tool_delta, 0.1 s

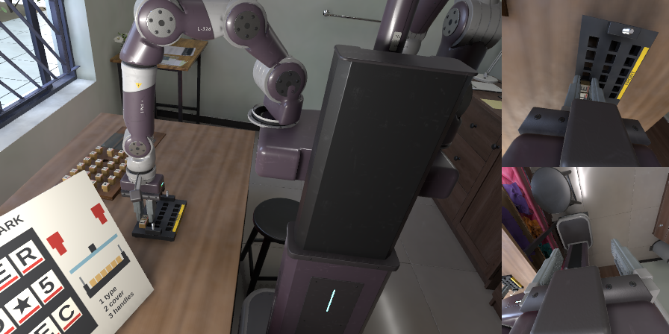R 468 381 1012, 0 100 0, 100 0 -8, 94. L -215 627 692, 1 100 -1, 100 -1 -7, 20. Base. Camera 661, 5 54 84, 100 -10 0

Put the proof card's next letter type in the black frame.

R500500500 L500500493500500500511 B500500500
